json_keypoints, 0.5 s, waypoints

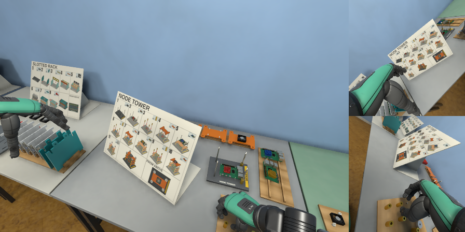R 336 -136 58, 7 3 -100, 78 62 7, 24, tips 15 27 124, 24 66 125, 7 66 125, -10 40 66, -21 39 60. L 383 372 315, 0 0 -100, -88 47 0, 96, tips 15 12 123, 21 -106 124, 4 -106 125, -13 -107 122, -28 -104 102. Base. Head 5 34. Camera 106 8 611, 80 7 -59, 9 -100 0
{"right": {"points": [327.8, -139.1, 178.1, 318.8, -149.1, 56.9, 353.0, -122.0, 60.0], "thumb": [15.1, 27.4, 124.1], "index": [23.9, 66.1, 125.2], "middle": [6.5, 66.1, 125.0], "ring": [-9.7, 40.5, 66.1], "little": [-21.3, 39.2, 59.7]}, "left": {"points": [382.9, 371.4, 434.7, 332.0, 399.1, 314.7, 434.1, 344.0, 314.7], "thumb": [15.1, 12.0, 123.1], "index": [21.1, -105.7, 124.2], "middle": [4.0, -106.2, 125.3], "ring": [-12.5, -106.9, 121.5], "little": [-28.1, -104.4, 102.2]}, "base": [0.0, 0.0, 0.000], "head": [0.085, 0.595]}

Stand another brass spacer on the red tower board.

{"right": {"points": [328.7, -140.3, 152.5, 317.9, -148.7, 31.3, 352.1, -121.7, 34.2], "thumb": [15.2, 26.9, 124.1], "index": [23.8, 66.7, 125.2], "middle": [6.5, 66.0, 125.0], "little": [-21.1, 39.3, 59.8]}, "left": {"points": [383.1, 371.4, 434.7, 332.1, 399.0, 314.7, 434.2, 344.0, 314.7]}, "base": [0.2, 0.0, 0.000]}
